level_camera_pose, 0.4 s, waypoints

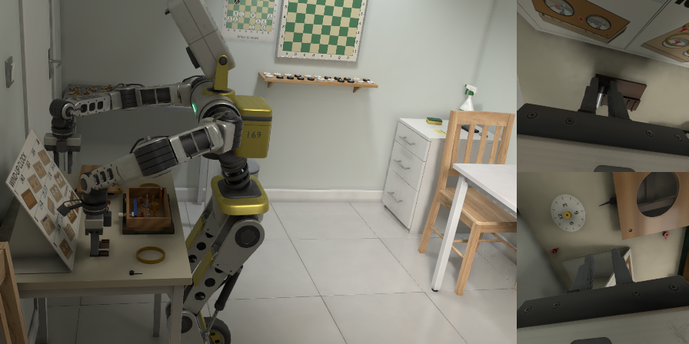R -576 742 1720, 0 100 0, 98 0 21, 28. L -381 835 1388, 0 100 0, -22 0 98, 16. Base. Camera 854, 4 37 93, 99 -11 0
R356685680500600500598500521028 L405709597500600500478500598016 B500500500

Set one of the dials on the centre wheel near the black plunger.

R354688689500600500597500522028 L405700599501600500479500598000
